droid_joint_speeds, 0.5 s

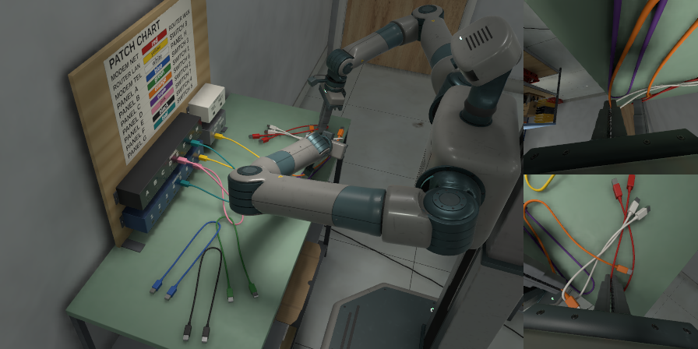R joints 100 77 -113 128 -100 71 -158, 461 -400 28, 12 6 -99, 50 -87 1, 4. L joints 81 2 -107 107 -131 21 31, 391 -314 39, -11 -83 -54, 99 -14 0, 4. Torso joints 633. Base. Camera 211 977 1054, 24 -70 -67, -94 -34 2

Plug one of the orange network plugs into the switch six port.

[-0.06, -0.11, 0.01, 0.03, -0.08, -0.02, 0.33, 1.00, 0.00, 0.00, 0.00, 0.00, 0.00, 0.00, 0.00, 1.00, 0.000, 0.000, 0.000, 0.000]
